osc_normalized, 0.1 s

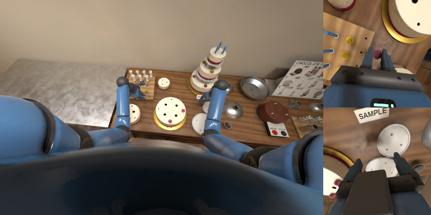R 515 -300 110, 0 0 -100, 0 -100 0, 94. L 514 199 112, 11 -42 -90, -97 -25 0, 25. Base. Camera 91 6 854, 42 5 -90, 11 -99 0

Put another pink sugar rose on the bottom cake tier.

[0.000, 0.000, 0.000, 0.000, 0.000, 0.000, -1.00, -0.066, -0.114, 0.036, 0.000, 0.000, 0.000, 0.56, 0.000, 0.000, 0.000]
